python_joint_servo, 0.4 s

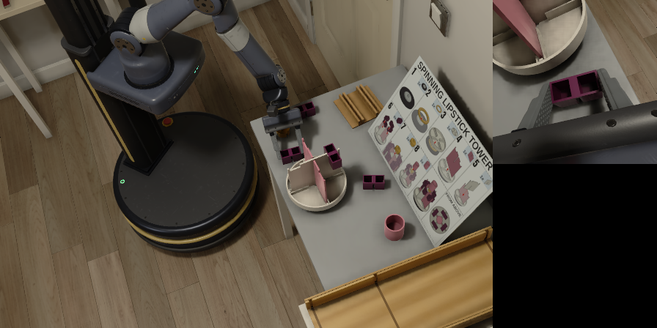R joints -11 59 94 84 -40 144, 588 -39 34, 51 -55 -66, -73 -69 0, 58. Torso joints 511. Base. Camera 1237 -880 1636, -39 39 -83, 85 51 -15
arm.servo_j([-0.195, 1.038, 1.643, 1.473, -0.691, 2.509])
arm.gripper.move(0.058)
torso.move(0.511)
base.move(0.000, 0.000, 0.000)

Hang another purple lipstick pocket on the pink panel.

arm.servo_j([-0.196, 0.991, 1.657, 1.515, -0.689, 2.454])
arm.gripper.move(0.048)
